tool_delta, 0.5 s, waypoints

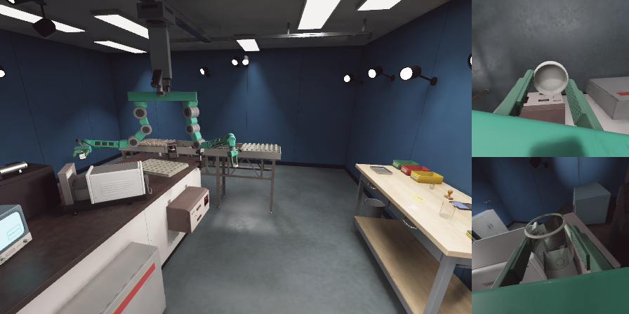R -1238 498 1639, 36 17 -92, -93 0 -36, 70. L -10 652 1871, 15 98 -9, -52 0 -86, 59. Base. Camera 836, 0 29 96, 100 0 0

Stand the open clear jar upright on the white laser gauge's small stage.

R389491585500500500491 L500500500500500500491
